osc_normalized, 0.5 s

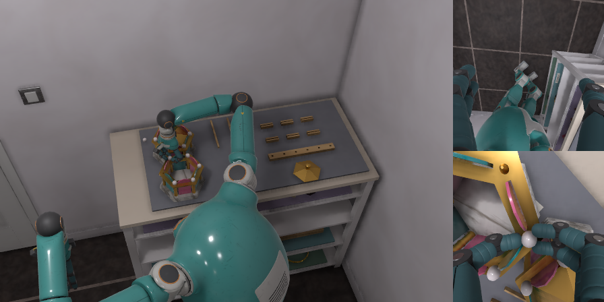R 428 -288 110, -1 3 -100, 100 -4 -1, 10, tips 0 -16 130, 12 12 130, -12 11 131. L 355 340 287, 0 1 -100, 73 -69 -1, 126, tips 0 75 145, 12 -74 147, -12 -74 147. Base. Camera -422 714 1682, 33 -56 -76, -86 -51 1

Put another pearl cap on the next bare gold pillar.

[0.002, 0.000, 0.015, 0.000, 0.000, 0.000, 0.72, 0.000, -0.035, 0.001, 0.000, 0.035, 0.001, 0.000, 0.030, 0.000, 0.000, 0.000, 0.000, 0.000, 0.000, 0.000, -1.00, 0.000, 0.000, 0.000, 0.000, 0.000, 0.000, 0.000, 0.000, 0.000, 0.000, 0.000, 0.000]
